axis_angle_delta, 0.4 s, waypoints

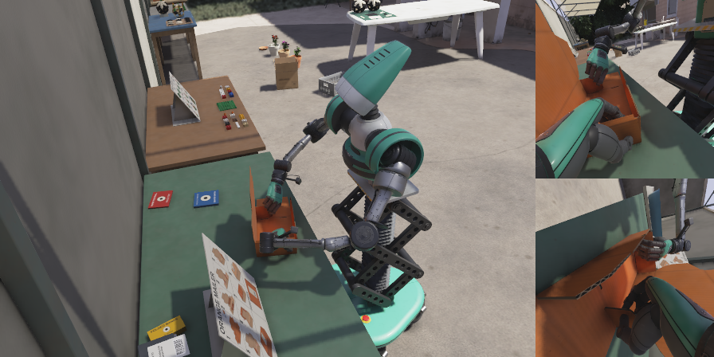R 455 -116 33, 61 -1 -79, 5 100 3, 0, tips 16 34 107, 20 48 107, 6 45 63, -10 43 56, -22 42 50. L 425 136 35, -45 -9 -89, 10 98 -15, 13, tips 15 -37 122, 20 -64 125, 4 -67 123, -12 -71 121, -27 -73 109. Base. Camera 721 1333 1122, -16 -83 -53, -97 24 -8

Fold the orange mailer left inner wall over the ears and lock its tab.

right position: 0.0 0.0 -0.7; rotation: -0.49 0.83 0.28 0.4; thumb: 0.2 1.6 -1.2; index: 0.4 -1.8 -1.5; ring: 0.0 0.0 0.0; little: 0.0 0.0 0.0
left position: 0.0 0.4 -0.3; rotation: 0.50 0.86 -0.10 5.1; gripper: 0.0; thumb: 0.4 -3.0 -1.4; index: 0.0 2.0 -0.7; middle: 0.1 0.8 -0.1; ring: 0.0 0.5 0.0; little: 0.0 0.3 0.0
